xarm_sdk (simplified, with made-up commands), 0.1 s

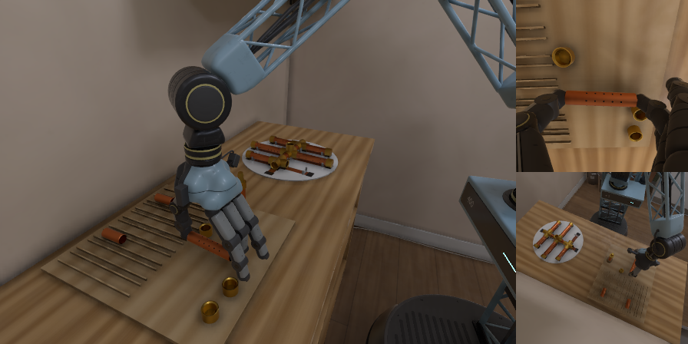R 707 247 59, 1 0 -100, -97 24 -1, 99, tips 0 -63 176, 30 100 175, 0 59 178, -30 95 176. Base. Camera 498 631 437, 25 -85 -47, -96 -29 1
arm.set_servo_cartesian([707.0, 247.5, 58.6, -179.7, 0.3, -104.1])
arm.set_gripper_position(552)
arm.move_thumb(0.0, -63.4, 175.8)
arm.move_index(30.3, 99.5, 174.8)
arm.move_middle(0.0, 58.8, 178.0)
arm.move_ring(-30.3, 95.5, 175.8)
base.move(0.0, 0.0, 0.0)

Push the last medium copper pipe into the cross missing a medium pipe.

arm.set_servo_cartesian([674.4, 231.8, 49.4, -180.2, -0.1, -105.1])
arm.set_gripper_position(468)
arm.move_thumb(0.0, -45.9, 175.8)
arm.move_index(30.3, 99.3, 175.0)
arm.move_middle(0.0, 34.3, 176.1)
arm.move_ring(-30.3, 94.8, 176.1)
